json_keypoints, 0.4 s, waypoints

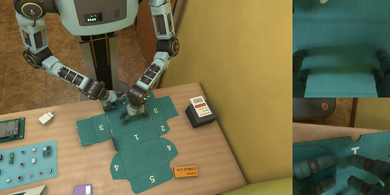R 296 -13 15, 1 46 -89, 2 89 46, 17, tips 19 -17 109, 19 17 109, -19 17 109, -19 -16 109. L 398 47 14, 0 0 -100, 1 100 0, 112, tips 18 66 131, 19 -66 131, -19 -66 131, -19 66 131. Base. Camera 767 -147 915, -43 28 -86, 39 92 11
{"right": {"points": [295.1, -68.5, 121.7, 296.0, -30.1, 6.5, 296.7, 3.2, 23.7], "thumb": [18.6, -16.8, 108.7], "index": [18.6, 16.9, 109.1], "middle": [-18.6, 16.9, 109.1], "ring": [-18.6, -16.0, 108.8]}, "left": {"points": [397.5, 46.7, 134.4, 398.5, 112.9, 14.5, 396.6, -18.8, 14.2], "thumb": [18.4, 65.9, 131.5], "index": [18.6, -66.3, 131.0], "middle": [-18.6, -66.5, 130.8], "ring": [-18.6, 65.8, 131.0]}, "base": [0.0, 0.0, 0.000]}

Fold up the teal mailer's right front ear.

{"right": {"points": [295.4, -66.8, 114.5, 296.4, -28.2, -0.7, 297.2, 5.1, 16.6], "thumb": [18.6, -16.5, 109.0], "index": [18.6, 17.2, 108.6], "middle": [-18.6, 17.2, 108.6], "ring": [-18.6, -17.5, 109.2]}, "left": {"points": [396.6, 47.0, 125.3, 397.1, 107.6, 5.4, 395.7, -13.2, 5.2], "thumb": [19.4, 60.9, 132.5], "index": [18.6, -63.1, 132.6], "middle": [-18.6, -61.6, 133.0], "ring": [-18.6, 59.8, 134.0]}}
